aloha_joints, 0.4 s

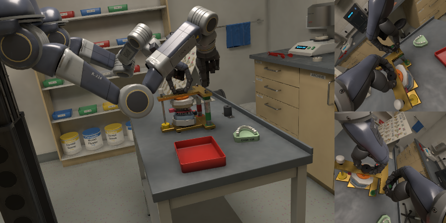R joints 1 57 -13 68 43 -99 -44, 580 -48 176, 0 0 -100, 36 93 0, 13, tips 15 33 124, 24 60 125, 7 62 125, -10 42 56, -22 42 51. L joints 15 61 -69 99 27 -97 64, 503 9 152, 1 -2 -100, -100 1 -1, 24, tips 15 -25 124, 24 -64 125, 6 -64 125, -10 -43 56, -22 -42 51. Torso joints 644. Base. Camera 285 -940 393, 16 94 -31, 97 -21 -13
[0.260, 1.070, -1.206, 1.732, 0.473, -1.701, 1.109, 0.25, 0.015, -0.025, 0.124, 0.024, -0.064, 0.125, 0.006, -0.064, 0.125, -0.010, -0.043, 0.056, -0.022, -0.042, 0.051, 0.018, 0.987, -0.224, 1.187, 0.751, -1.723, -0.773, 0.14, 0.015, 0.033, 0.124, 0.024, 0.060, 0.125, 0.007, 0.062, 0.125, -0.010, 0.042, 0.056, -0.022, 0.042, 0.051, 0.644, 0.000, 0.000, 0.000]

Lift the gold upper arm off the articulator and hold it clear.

[0.264, 1.051, -1.231, 1.723, 0.460, -1.686, 1.111, 0.09, 0.017, -0.045, 0.119, 0.022, -0.055, 0.123, 0.006, -0.056, 0.122, -0.011, -0.044, 0.055, -0.021, -0.041, 0.051, 0.016, 1.020, -0.219, 1.175, 0.756, -1.744, -0.762, 0.00, 0.019, 0.057, 0.114, 0.021, 0.047, 0.120, 0.005, 0.048, 0.119, -0.010, 0.043, 0.056, -0.021, 0.041, 0.052, 0.643, 0.000, 0.000, 0.000]
